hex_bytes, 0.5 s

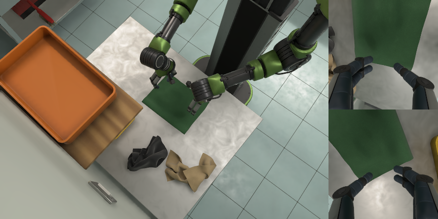R -14 1247 504, -11 98 -16, -87 -17 -46, 46, tips 0 -32 146, 12 31 147, -12 31 147. L 140 1254 388, -17 97 -20, 60 26 76, 46, tips 0 32 146, 12 -31 147, -12 -31 147. Base. Camera 2141, 0 96 28, 100 0 0

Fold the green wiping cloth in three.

85581B8517ED7CF3FDA2680080080080080080080080080081178E8267788067FDA27800800800800800800800800800800800800
